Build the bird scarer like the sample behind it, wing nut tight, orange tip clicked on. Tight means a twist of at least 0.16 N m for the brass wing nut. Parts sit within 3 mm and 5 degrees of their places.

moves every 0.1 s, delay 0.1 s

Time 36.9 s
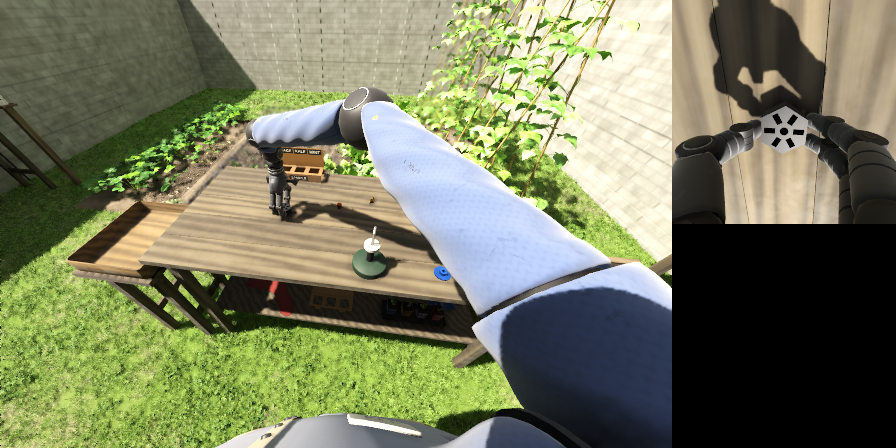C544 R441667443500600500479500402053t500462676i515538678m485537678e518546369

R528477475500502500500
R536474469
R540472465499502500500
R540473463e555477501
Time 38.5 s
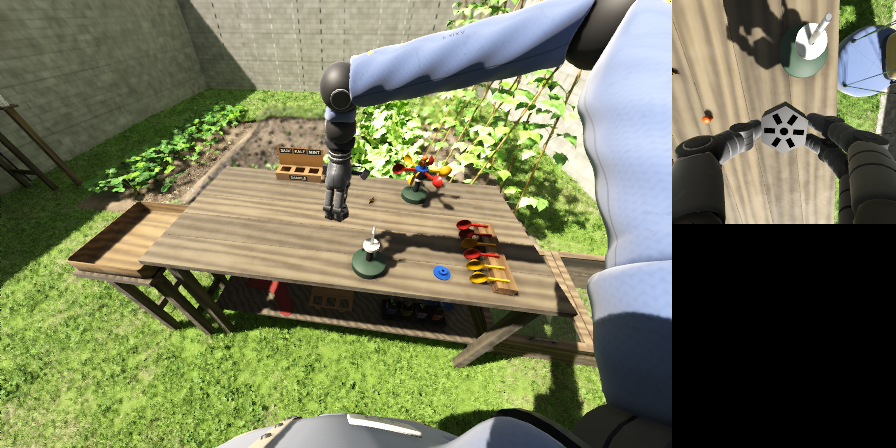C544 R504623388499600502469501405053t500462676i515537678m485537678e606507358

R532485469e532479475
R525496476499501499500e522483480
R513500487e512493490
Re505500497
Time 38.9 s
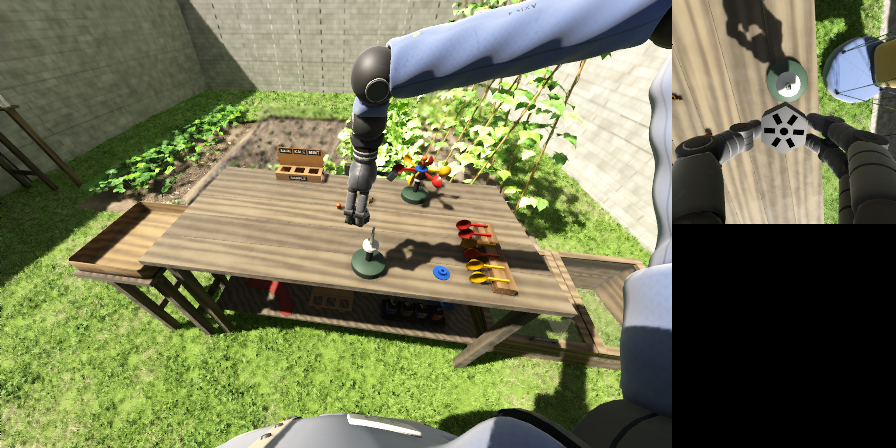C544 R519617376500600501467501405053t500462676i515537678m485537678e619499348

R499499499
hold
hold
hold
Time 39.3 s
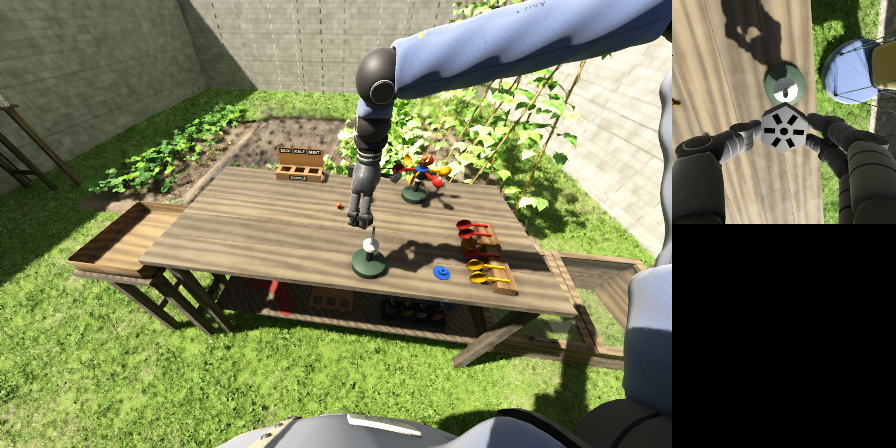C544 R520617375500600500467500406053t500462676i515537678m485537678e620499347

R498498499
hold
R498498499
hold
hold
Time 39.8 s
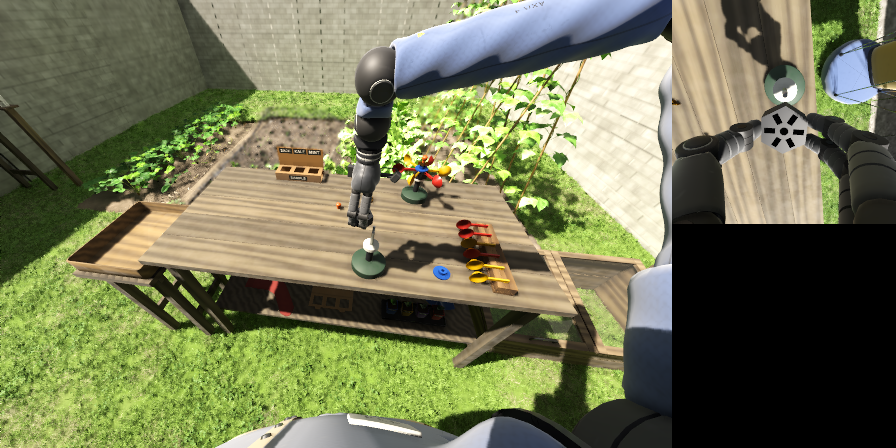C544 R520617375500600500467500406053t500462676i515537678m485537678e620499347

hold
R512499494
R523501490500500501500
R524503490
R516505493e516505492
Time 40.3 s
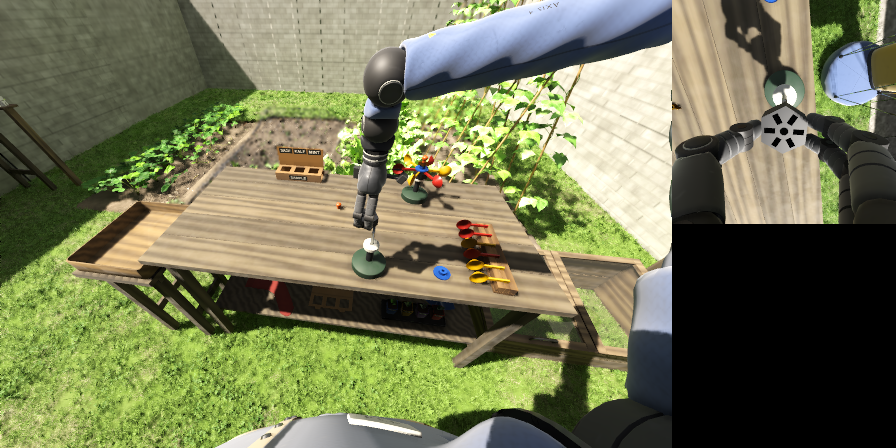C544 R525617373500600500467500406053t500462676i515537678m485537678e626500344

R506508496
R500511499
R499514500500500499500
R500516499
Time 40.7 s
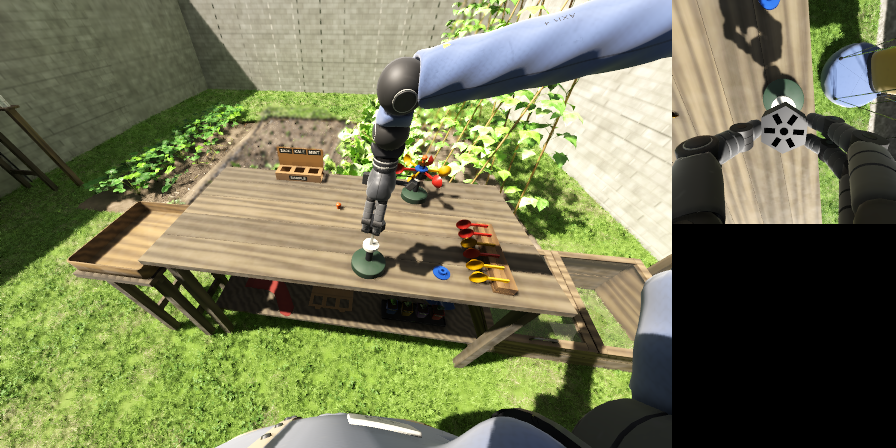C544 R529621372499600500467500406053t500462676i515537678m485537678e629502343

R500519498
R499522498
R499527499e499517509
R499528499e500516508
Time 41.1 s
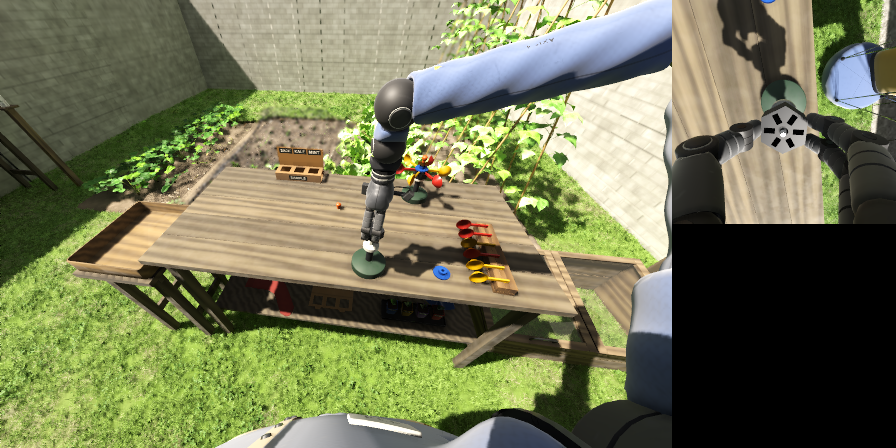C544 R529630371500600500467500406053t500462676i515537678m485537678e628508346

R499522498
R499514498
hold
R499500499
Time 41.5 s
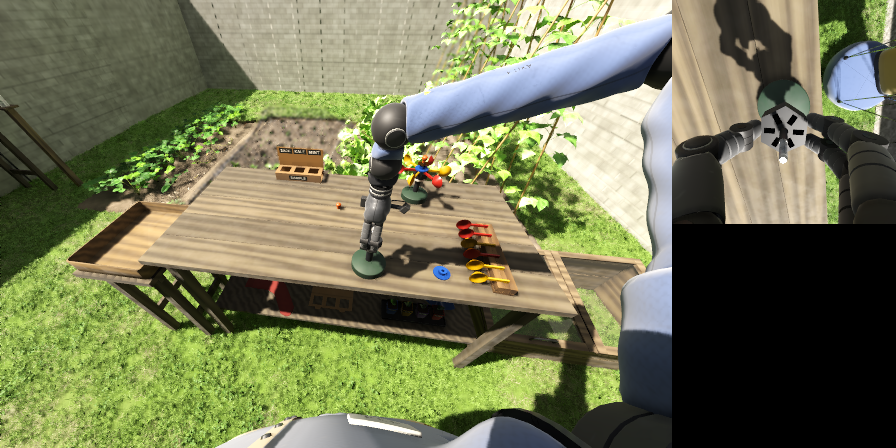C544 R529640371500600500467500406053t500462676i515537678m485537678e627513349

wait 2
Rt500507499i500494499m500494499
Rt500502500i500498500m500498500
Rt500499500i500501500m500501500
Rt500498500i500502500m500502500
Rt500497500i500504500m500504500
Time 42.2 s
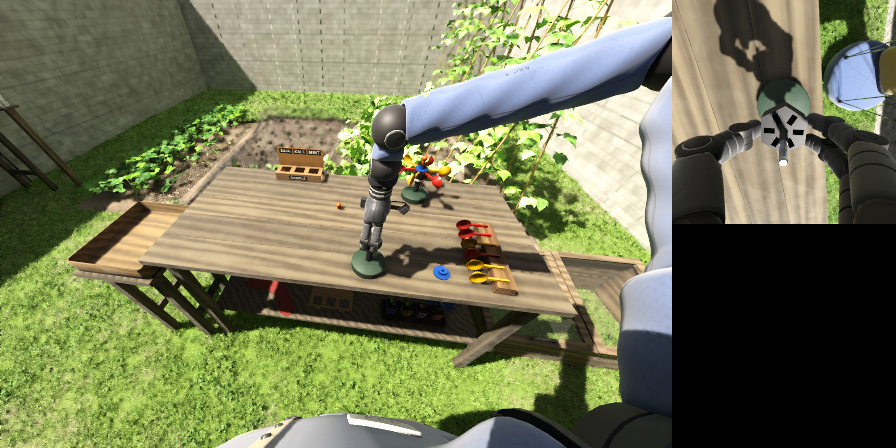C544 R529640372500600500467500406056t500460676i515538678m485538678e627513350

Rt500496500i500504500m500504500
Rt500496500i500504500m500504500
hold
hold
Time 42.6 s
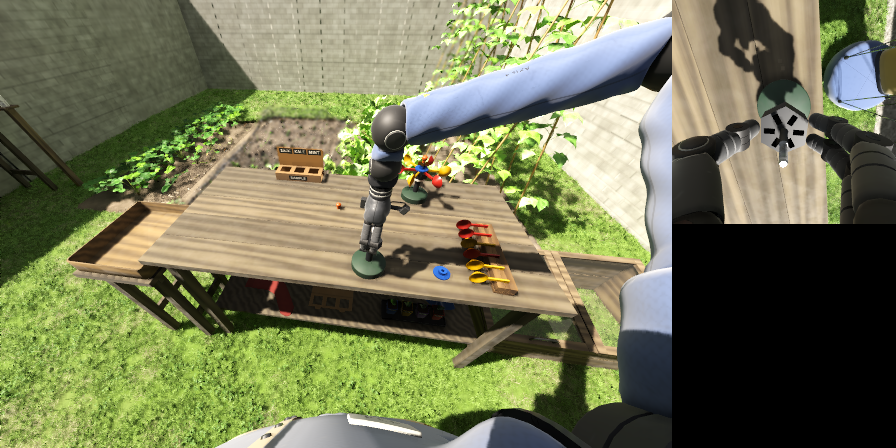C544 R529641371500600500467500406065t500456676i515543678m485543678e627513350

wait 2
R499481499
R499463499
R499451498e506473484
R499448498e505471483
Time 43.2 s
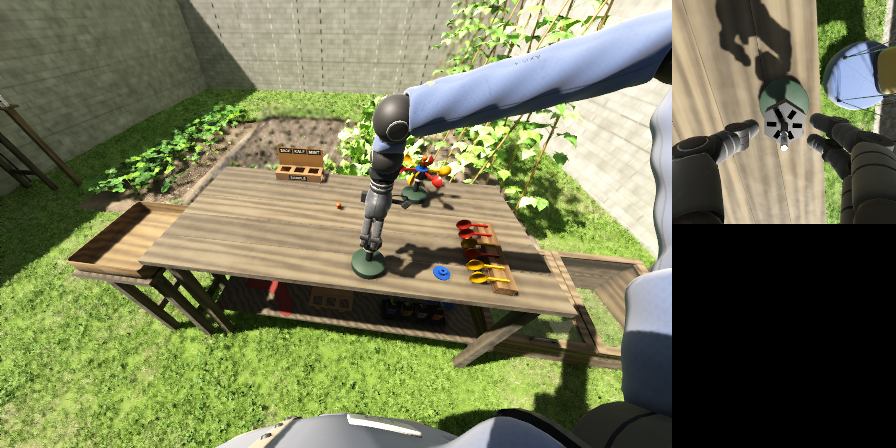C544 R529633371499600500467500406065t500455676i515543678m485543678e628509347

R498450499e503469482
R498458500e498464481
R499475500e497474486
R499491499e500491495
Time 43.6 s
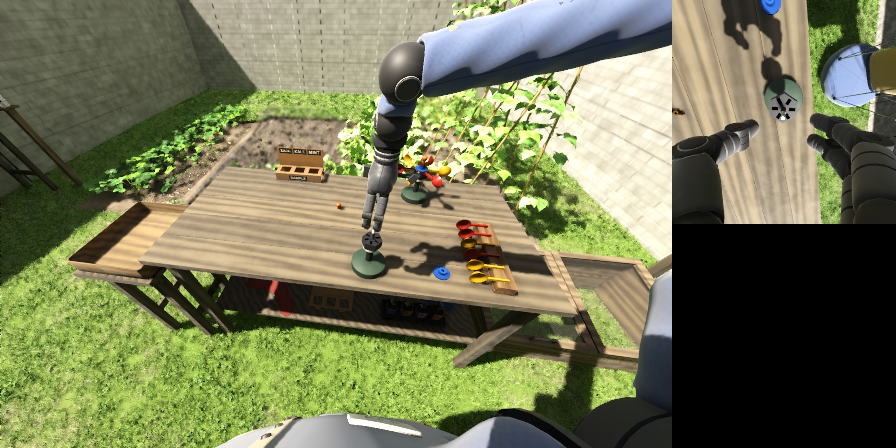C544 R529613371499600501467500406065t500455676i515543678m485543678e628494339

Re502501500
hold
hold
hold
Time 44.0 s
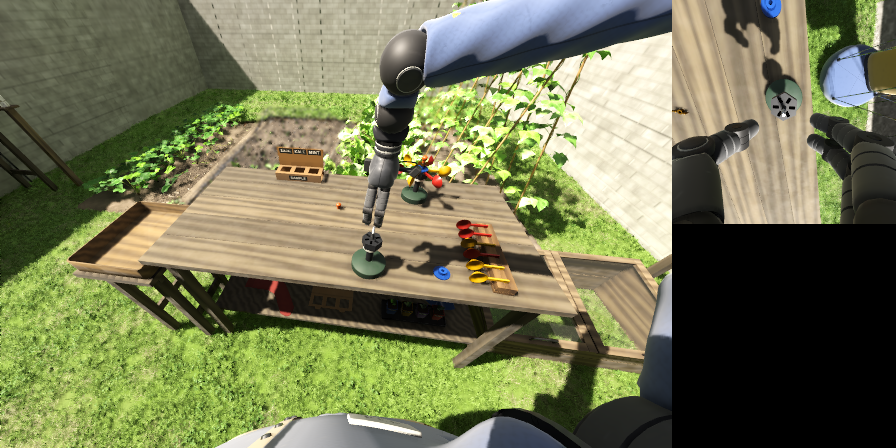C544 R529611372500600500467500406065t500455676i515543678m485543678e628492338

B500497496
B500488485
B500476470
B500468460
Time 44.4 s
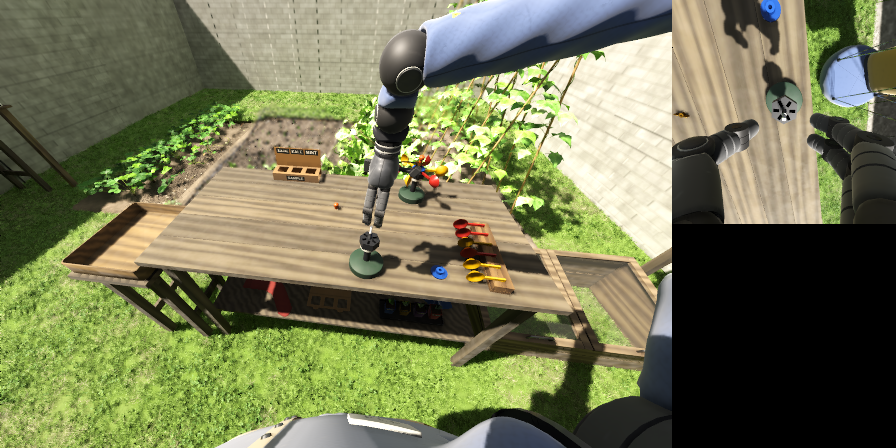C544 R530611371500600500467500406065t500455676i515543678m485543678e630492338

B500466458
B500470464
B500481476
hold
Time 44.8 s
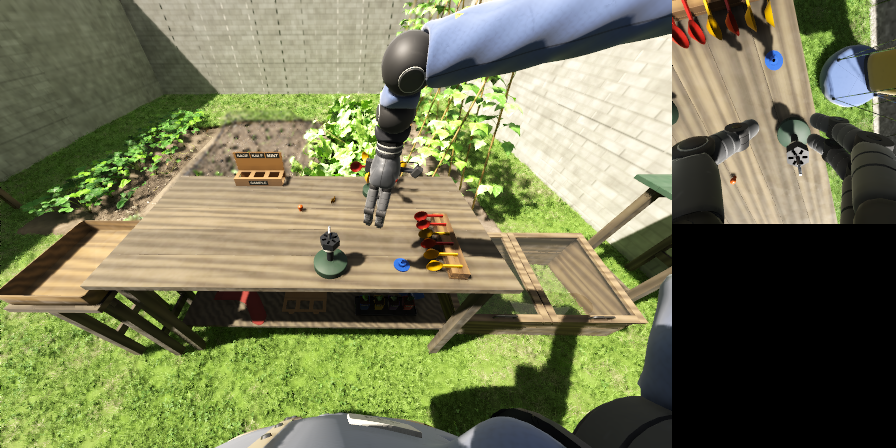C544 R529611371499600500467500406065t500455676i515543678m485543678e627492337

hold
hold
hold
hold
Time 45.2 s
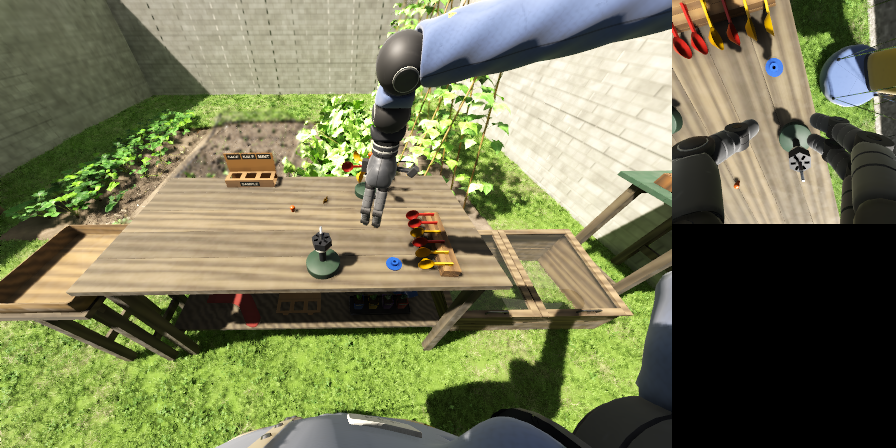C544 R529611371500600500467500406065t500455676i515543678m485543678e628491338

hold
hold
hold
hold
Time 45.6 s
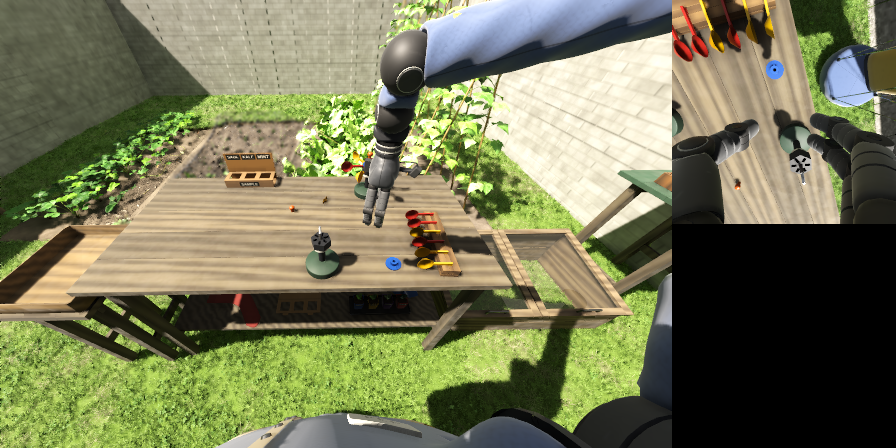C544 R529611371499600500467500406065t500455676i515543678m485543678e627492338

hold
R507497498499499499500
R515498497498498499500
R525509496497497498500
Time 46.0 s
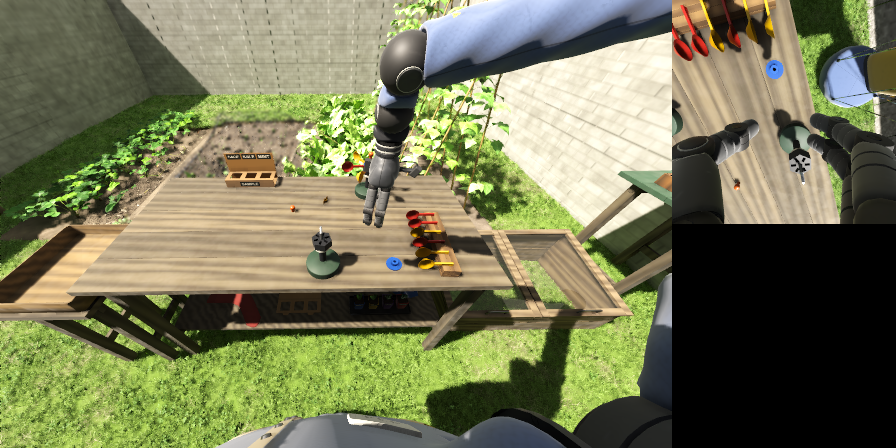C544 R531611371500600500468500405065t500455676i515543678m485543678e629492337

R535522496495496496500e516513497
R541530496494495495500e514516499
R543532495494494495500e516518499
R544533495495494495500e517519498
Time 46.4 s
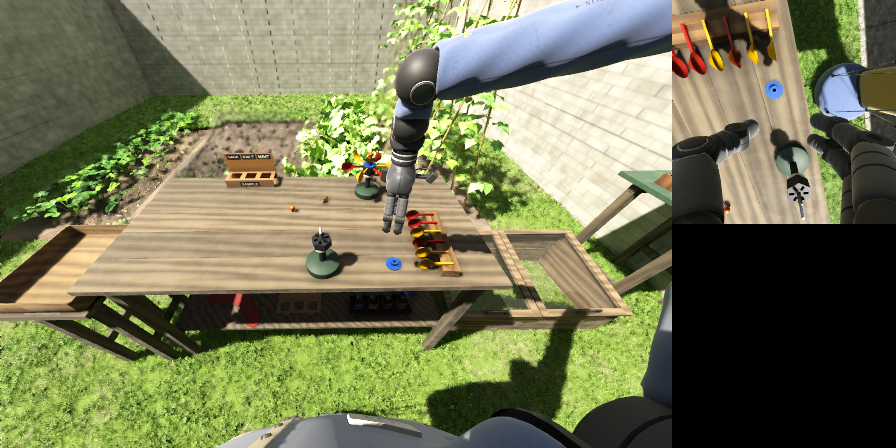C544 R545619370505600493473494404065t500455676i515543678m485543678e635496336

R544532495495495494500e513518500
R544532494495495494500e512518500
R542532495495495494500e510517501
R543532495496495493500e509518502
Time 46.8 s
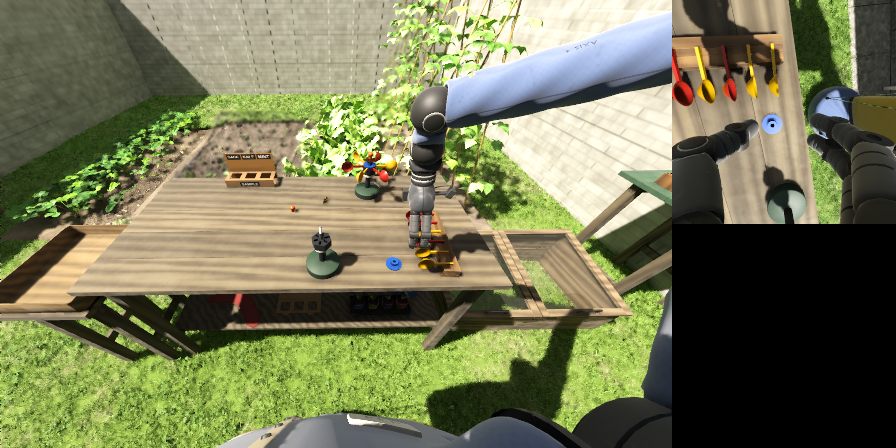C544 R567635368514598484482487403065t500455676i515543678m485543678e642506335

R542532495496495493500e508518503
R534529496497496495500e504516504
R524525496497497496500
R512514497
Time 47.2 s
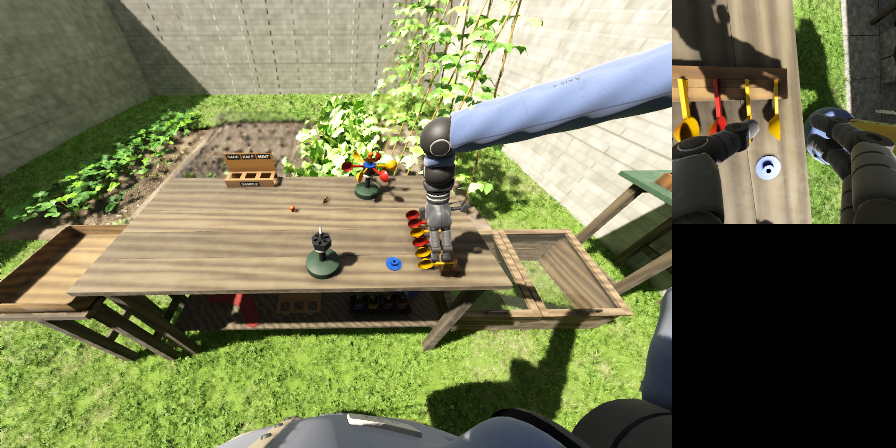C544 R582648366521596480486482403065t500455676i515543678m485543678e644511336

hold
hold
R499498499
hold
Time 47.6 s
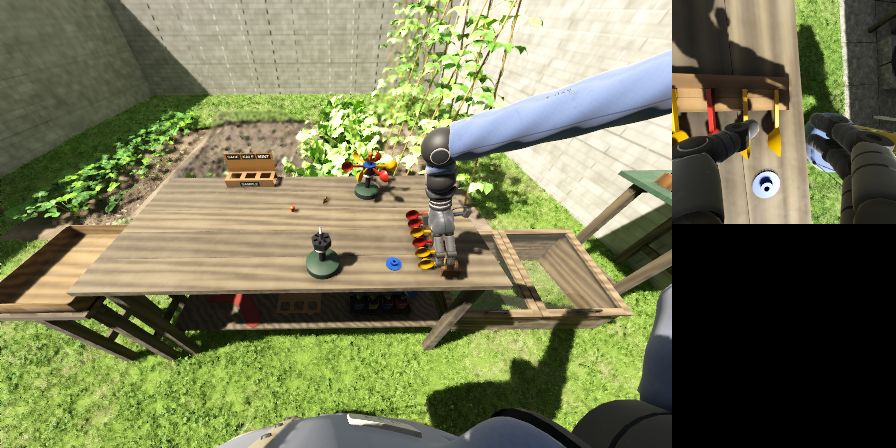C544 R586652366523595479487481403065t500455676i515543678m485543678e644513336

hold
hold
R500499500
hold
hold
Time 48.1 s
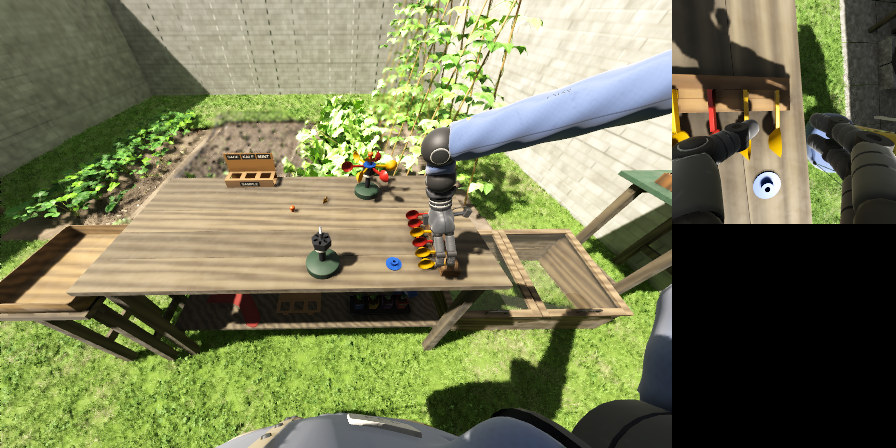C544 R586652366524595479487481403065t500455676i515543678m485543678e644513337

hold
R499504499t500508500i500492500m500491500
R500510499t500512500i500488500m500488500
R501513499t500512500i500488500m500488500
R501513499t500512500i500488500m500487500
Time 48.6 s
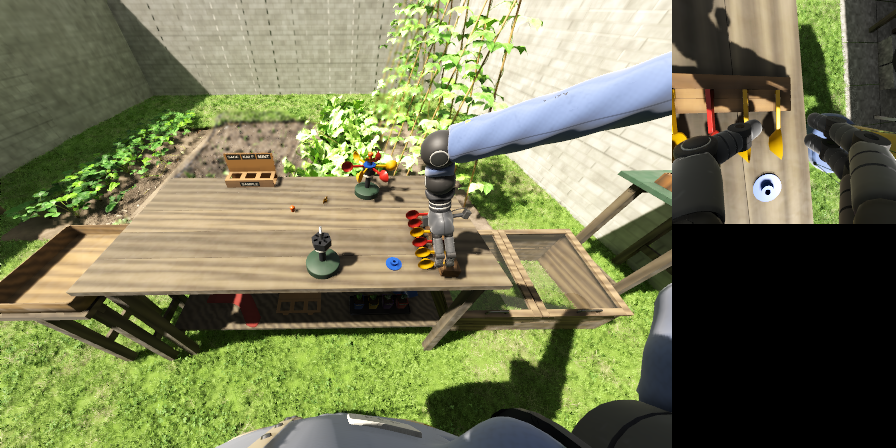C544 R586654366524595479487481403053t500462677i515537678m485537678e644515337

R500514499t500512500i500488500m500487500
R499514499t500501500i500499500m500499500
R499514499t500505499i500496499m500496499
R499513499t500502500i500498500m500499500e497508505
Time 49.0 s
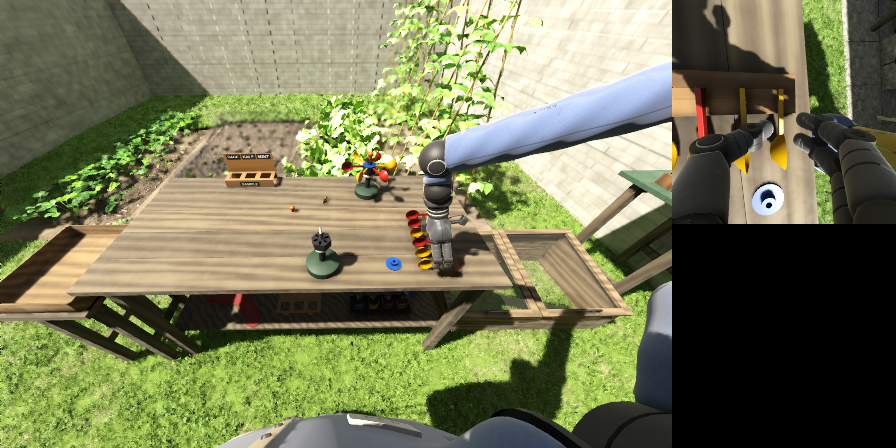C544 R587661366524595479487481403028t500474677i515525678m485524678e644519339

R499508499t500505499i500495499m500495499
R499501500501499500500t500507498i500494498m500493498
Rt500509497i500493498m500492498
Ri500494499
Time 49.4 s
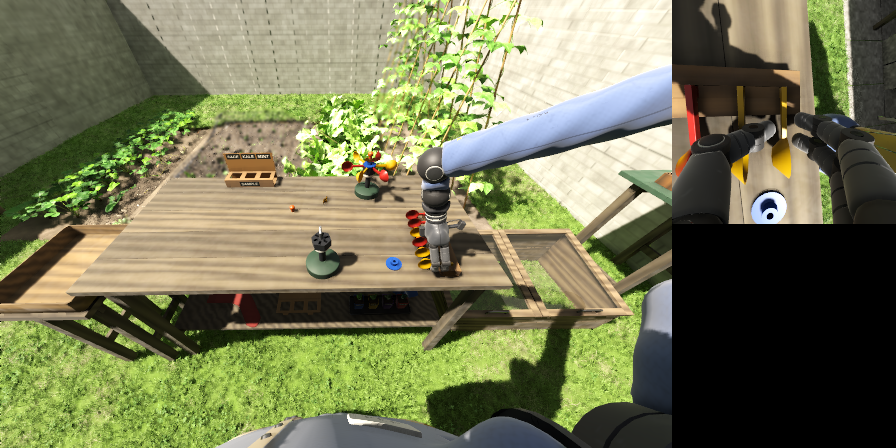C544 R587665366524595479488482402020t500478675i515521677m485521677e643520340

Rt500505499i500496499m500495499
Rt500497503i500502502m500501502
R498498499t500498503i500500502m500499502
R498497498t500500503i500499502
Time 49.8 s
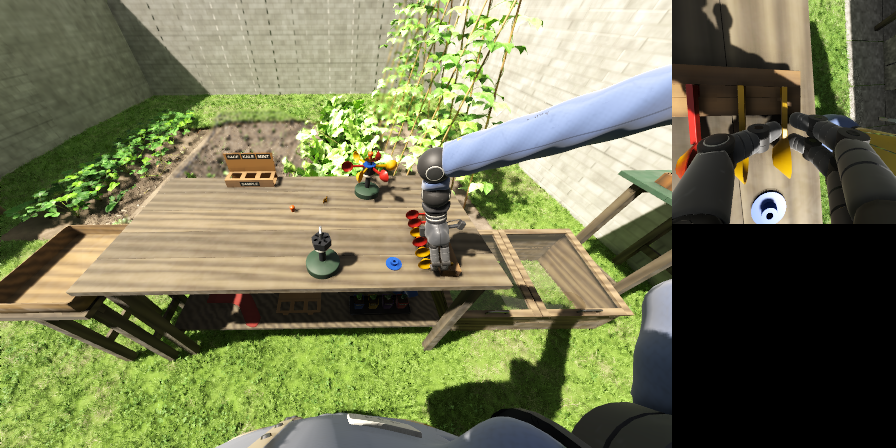C544 R587665366524595479488482402008t500485674i515516676m485515676e643520341

Rt500503501i500496501m500496501
Rt500505500i500495500m500495500
Rt500506500i500495500m500495500
Rt500503500i500494500m500497500
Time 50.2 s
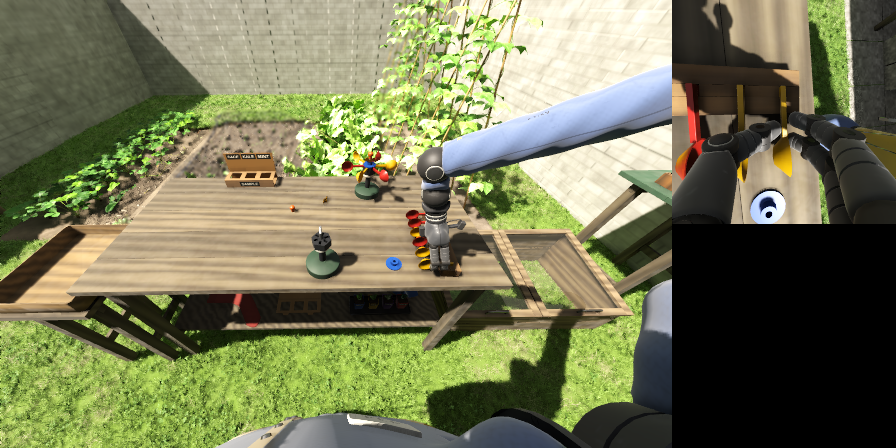C544 R587664366524595479488482402006t500485677i515514678m485513679e643520341

Ri500499499m500498499
Rt500506497i500496498m500494497
Rt500511494i500492496m500490495
Rt500514493i500490496m500488495
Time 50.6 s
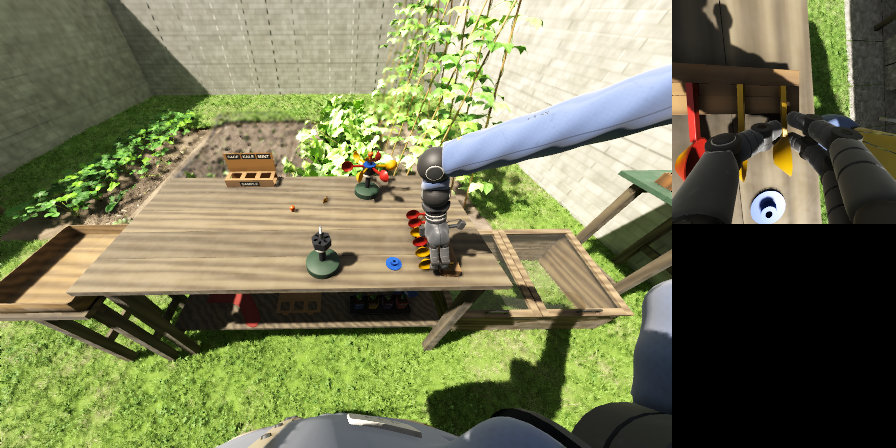C544 R587664366524595479488482402003t500487677i515513678m485512679e643520341

Ri500490496
hold
hold
R499489499
